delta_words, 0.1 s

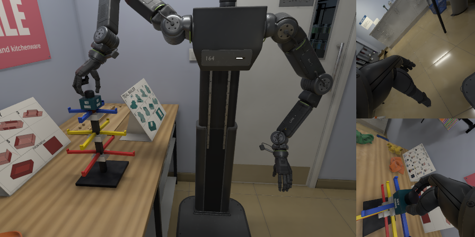R -329 212 761, 0 100 0, -79 0 -62, 40, tips 13 13 105, 20 66 106, 5 66 105, -8 34 55, -18 33 50. L 451 670 795, 0 100 0, 8 0 100, 81, tips 13 10 103, 18 -89 104, 3 -90 105, -11 -90 102, -24 -88 86. Base. Camera 1386, -1 39 92, 100 2 0

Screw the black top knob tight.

R right 0 tipaway 0 close 6t500505500i500494500m500495500r500500500l500500500 L right 0 tipaway 0t500500500 B500500500
